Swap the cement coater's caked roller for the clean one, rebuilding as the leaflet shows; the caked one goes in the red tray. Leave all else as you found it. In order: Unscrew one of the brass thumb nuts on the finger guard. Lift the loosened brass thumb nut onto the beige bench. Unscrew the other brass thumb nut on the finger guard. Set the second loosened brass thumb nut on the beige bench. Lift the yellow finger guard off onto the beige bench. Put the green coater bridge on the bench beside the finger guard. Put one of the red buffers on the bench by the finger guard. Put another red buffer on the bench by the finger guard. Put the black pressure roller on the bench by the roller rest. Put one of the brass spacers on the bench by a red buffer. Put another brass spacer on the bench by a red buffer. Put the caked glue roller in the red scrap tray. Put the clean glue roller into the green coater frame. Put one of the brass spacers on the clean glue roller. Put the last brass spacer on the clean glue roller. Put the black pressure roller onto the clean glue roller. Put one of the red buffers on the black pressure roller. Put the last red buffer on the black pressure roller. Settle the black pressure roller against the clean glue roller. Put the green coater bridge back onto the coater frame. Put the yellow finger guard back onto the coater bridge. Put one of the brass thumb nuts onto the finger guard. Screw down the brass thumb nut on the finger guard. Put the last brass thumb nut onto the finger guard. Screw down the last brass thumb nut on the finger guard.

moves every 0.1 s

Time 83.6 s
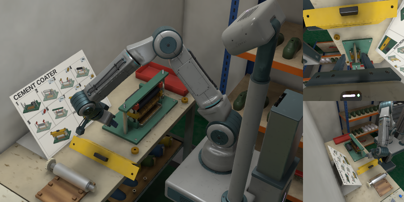C538 R455756551531583547417500556050e507662541

R527486544488500507500
R527488544488500507500
R527490544488501507500
R527491544488501508500
R528491545488500508500
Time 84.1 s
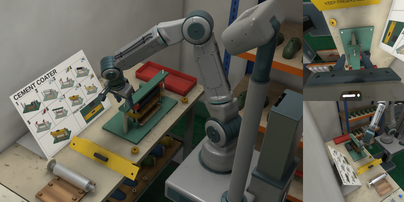C538 R469751572520594529417500556050e532650545

R528491545488500508500
R527491545487500507500
R526491544487500507500
R525492541489500507500
R522494537490500507500
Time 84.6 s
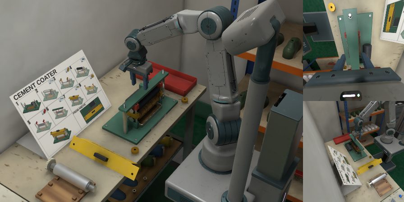C538 R485746596504600506417500556050e547647548

R516500527493500505500
R510505518495500503500
R505505508
R502502502
hold
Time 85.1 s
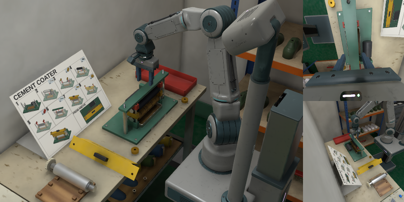C538 R489747603500600500417500556050e550649553

hold
hold
hold
hold
R500508499500499500500
R499516499
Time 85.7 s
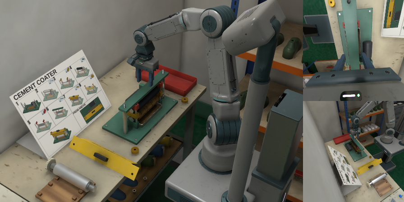C538 R489749602500600500417500556050e549649553

R499521500
R500521500
R500518500
R500513500
R500506500
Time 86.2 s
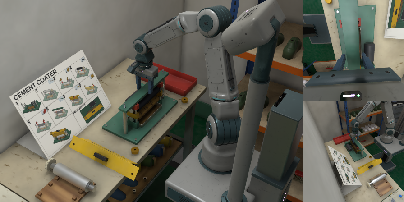C538 R489758603500600500417500555050e547651558

hold
hold
R500500500500500500480
hold
hold
